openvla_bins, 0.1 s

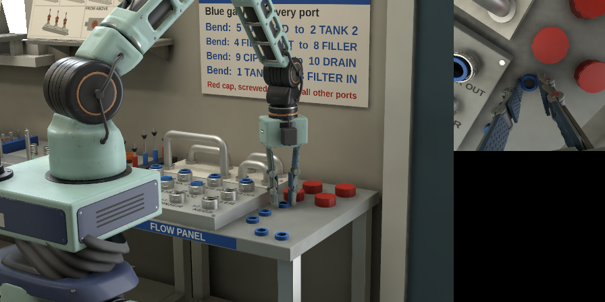R 127 101 1695, 2 97 23, 97 -8 23, 27. Base. Camera 527, -2 -97 -24

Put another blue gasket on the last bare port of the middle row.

126 121 126 128 130 128 0 128 128 128
